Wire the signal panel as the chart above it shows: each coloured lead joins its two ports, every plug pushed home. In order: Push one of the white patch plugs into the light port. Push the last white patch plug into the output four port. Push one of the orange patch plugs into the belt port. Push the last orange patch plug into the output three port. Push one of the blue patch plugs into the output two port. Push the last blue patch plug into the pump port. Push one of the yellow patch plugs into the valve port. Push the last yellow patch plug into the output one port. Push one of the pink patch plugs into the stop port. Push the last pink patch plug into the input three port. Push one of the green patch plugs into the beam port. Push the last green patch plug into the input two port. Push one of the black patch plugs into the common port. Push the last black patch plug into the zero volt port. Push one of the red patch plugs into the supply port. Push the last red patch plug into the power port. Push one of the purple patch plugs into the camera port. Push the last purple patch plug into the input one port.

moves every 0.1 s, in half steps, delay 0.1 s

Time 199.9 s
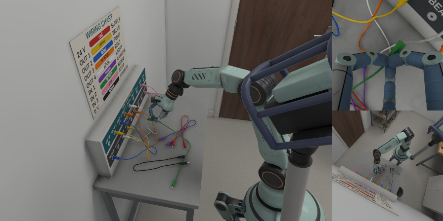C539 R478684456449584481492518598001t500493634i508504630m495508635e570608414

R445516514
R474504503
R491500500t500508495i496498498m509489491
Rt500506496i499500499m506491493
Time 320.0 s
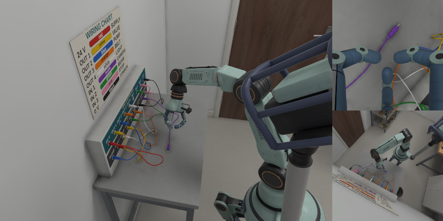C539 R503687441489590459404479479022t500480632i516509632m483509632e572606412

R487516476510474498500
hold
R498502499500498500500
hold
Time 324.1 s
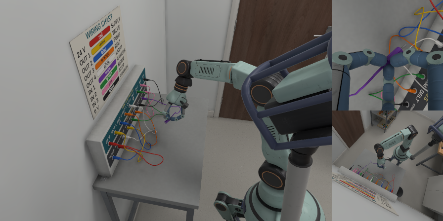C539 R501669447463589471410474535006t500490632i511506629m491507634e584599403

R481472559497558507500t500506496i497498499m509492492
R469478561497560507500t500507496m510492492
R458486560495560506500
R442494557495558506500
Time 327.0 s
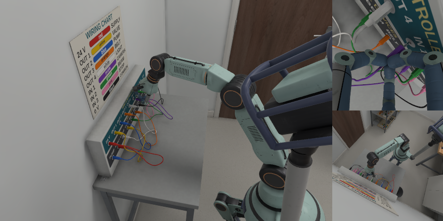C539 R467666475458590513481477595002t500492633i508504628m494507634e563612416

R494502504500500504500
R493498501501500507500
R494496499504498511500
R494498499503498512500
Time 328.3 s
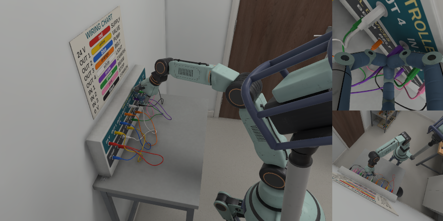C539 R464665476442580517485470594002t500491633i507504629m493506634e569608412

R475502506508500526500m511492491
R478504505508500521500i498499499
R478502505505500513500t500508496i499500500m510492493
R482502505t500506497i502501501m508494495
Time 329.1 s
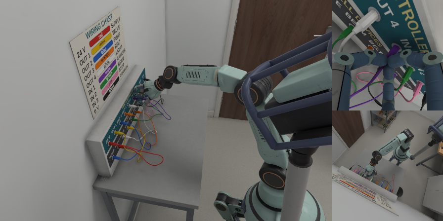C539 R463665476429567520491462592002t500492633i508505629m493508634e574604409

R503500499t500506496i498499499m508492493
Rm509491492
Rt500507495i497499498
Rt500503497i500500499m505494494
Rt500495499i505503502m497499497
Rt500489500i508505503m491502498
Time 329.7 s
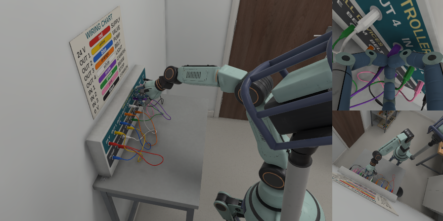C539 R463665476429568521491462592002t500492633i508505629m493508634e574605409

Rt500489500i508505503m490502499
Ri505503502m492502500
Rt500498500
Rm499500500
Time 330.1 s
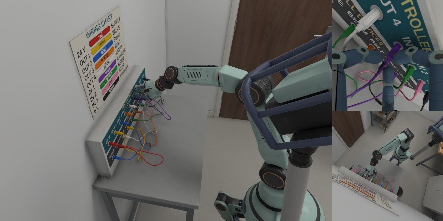C539 R464665476429568520491462592022t500481633i516509632m484509632e574604409

hold
R503500499
R507500499t500494500i505503500m495503500
R517494497
R528486493
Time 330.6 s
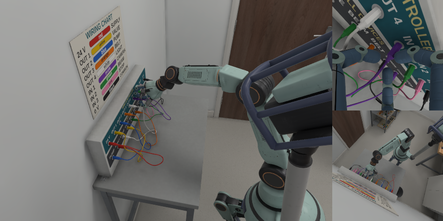C539 R465664475429567520491462592030t500476633i519511633m480511632e575604408

R550472488i502501500
R569460484
R580448480
R580442480
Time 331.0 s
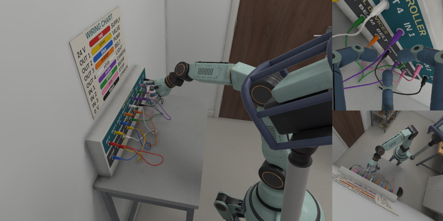C539 R479656472429567521491462592034t500475633i521512633m479512632e586598400

R577436481
R576430485
R571428485
R567428485
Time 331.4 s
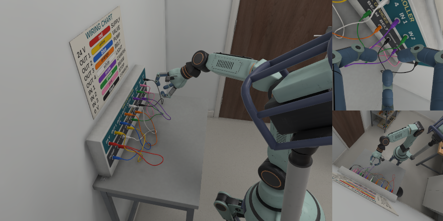C539 R496641468429567521491462592034t500475633i521512633m478512632e596595389

R556438489
R539454492
R520474496
hold
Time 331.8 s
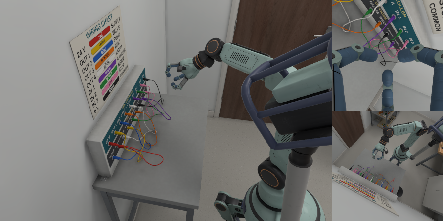C539 R505631466429567521491462592034t500475633i521512633m478512632e600594383

hold
hold
hold
hold
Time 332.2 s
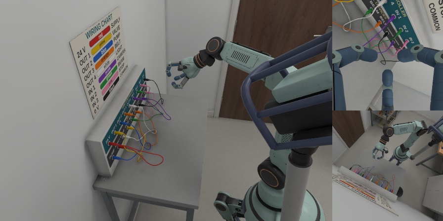C539 R505631467429568520491463592034t500475633i521512633m478512632e600594383

hold
hold
hold
hold
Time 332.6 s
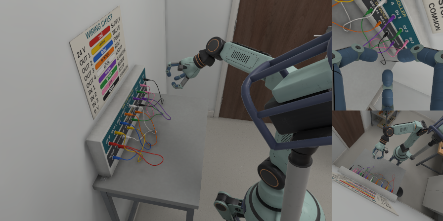C539 R505631467429568520491463592034t500475633i521512633m478512632e600594383

hold
hold
hold
hold
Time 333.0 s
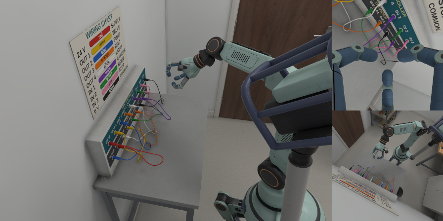C539 R505631467429568520491463592034t500475633i521512633m478512632e600594383

done
